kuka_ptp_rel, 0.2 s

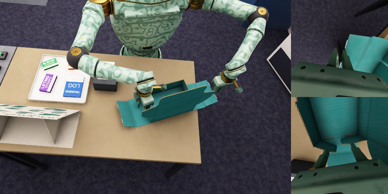R joints 101 28 -89 93 120 -107 -3, 551 -108 842, 1 1 -100, 98 21 1, 70. L joints 107 60 -108 104 114 -85 74, 514 311 787, 1 -7 -100, 10 -99 7, 16. Torso joints 197. Base. Camera 971 -241 1745, -44 15 -88, 20 98 6

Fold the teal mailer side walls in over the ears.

R: PTP_REL {A1 -0.03, A2 -1.25, A3 -0.15, A4 -0.65, A5 -0.12, A6 0.14, A7 0.55}
R: GRIP(69.9)
L: PTP_REL {A1 -0.24, A2 1.37, A3 0.05, A4 0.10, A5 -0.19, A6 0.08, A7 -0.76}
